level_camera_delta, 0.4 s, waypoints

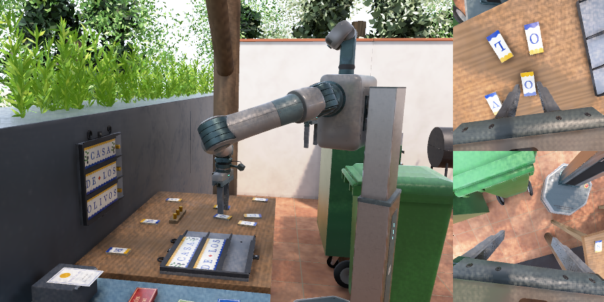R 483 331 2051, 0 100 0, -56 0 -83, 128. L -8 526 1494, 0 100 0, -36 0 -93, 46. Base. Camera 1367, 0 18 98, 100 -1 0

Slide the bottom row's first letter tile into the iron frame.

R500500500 L501513499500502500500 B500500500
